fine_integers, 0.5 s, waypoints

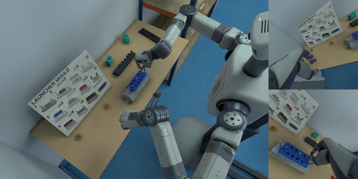R 539 -47 182, 1 0 -100, 98 -17 1, 0, tips 15 37 125, 16 57 127, 7 44 66, -10 41 60, -21 40 54. L 449 320 244, -1 0 -100, -100 -9 1, 23, tips 14 -28 125, 24 -65 125, 6 -66 126, -10 -40 66, -22 -39 60. Base. Camera 324 591 1045, 19 -48 -86, -93 -37 0
53852,-4694,18199,24037,20183,153,0,1470,3709,12506,1573,5719,12651,669,4395,6649,-989,4113,5962,-2130,4007,5417,44915,31968,24397,23144,-21181,-97,2267,1449,-2780,12462,2375,-6503,12500,589,-6591,12566,-999,-3986,6598,-2154,-3910,5953,0,0,0

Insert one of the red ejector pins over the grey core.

52399,-4297,16288,24067,20215,32,0,1578,4601,12299,1782,4814,12396,664,4390,6631,-999,4131,5927,-2087,4011,5429,44977,31966,24326,23147,-21181,-106,2289,1463,-2727,12381,2377,-6498,12502,587,-6627,12489,-1001,-3989,6582,-2109,-3924,5888,4,0,0
